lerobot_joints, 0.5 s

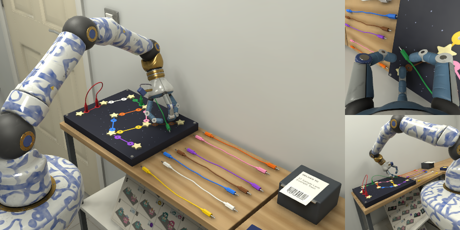R joints -20 55 -9 68 -22 76 -49, 587 15 55, -17 -53 -83, 28 78 -55, 31, tips 0 -22 133, 21 12 132, -20 12 133. Torso joints 544. Base. Camera -247 -901 788, 59 64 -50, 72 -69 -2
{"j1.pos": -19.6, "j2.pos": 55.0, "j3.pos": -9.3, "j4.pos": 68.1, "j5.pos": -21.5, "j6.pos": 76.5, "j7.pos": -48.8, "grip.pos": 22, "thumb_x.pos": 0.0, "thumb_y.pos": -22.4, "thumb_z.pos": 132.7, "index_x.pos": 20.8, "index_y.pos": 12.1, "index_z.pos": 132.3, "middle_x.pos": -20.4, "middle_y.pos": 11.7, "middle_z.pos": 132.5, "t1.pos": 543.9, "forward.pos": 0.0, "left.pos": 0.0, "turn_left.pos": 0.0}

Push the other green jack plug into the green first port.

{"j1.pos": -19.1, "j2.pos": 56.6, "j3.pos": -9.0, "j4.pos": 68.1, "j5.pos": -21.0, "j6.pos": 75.0, "j7.pos": -48.1, "grip.pos": 12, "thumb_x.pos": 0.0, "thumb_y.pos": -16.4, "thumb_z.pos": 132.8, "index_x.pos": 13.5, "index_y.pos": 7.4, "index_z.pos": 132.4, "middle_x.pos": -13.1, "middle_y.pos": 7.6, "middle_z.pos": 132.5, "t1.pos": 543.9, "forward.pos": 0.1, "left.pos": 0.2, "turn_left.pos": 0.0}
